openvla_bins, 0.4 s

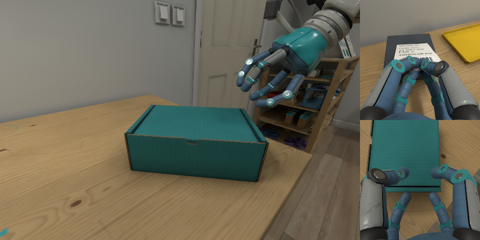R 145 -58 313, -66 64 38, 61 17 78, 45, tips 0 -30 123, 29 0 123, 0 29 123, -29 0 123. L -797 101 -19, -28 -5 96, 58 -81 12, 0, tips 0 5 124, 7 0 123, 0 -7 122, -7 0 124. Base. Head 5 24. Camera 208, 0 -91 -41

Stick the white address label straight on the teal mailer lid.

128 128 128 128 128 128 91 128 128 128 128 128 128 128 128 128 128 128 128 174 94 170 132 149 151 0 128 128 128 128 128 128 128 128 128 128 128 128 128 128 128 128 128
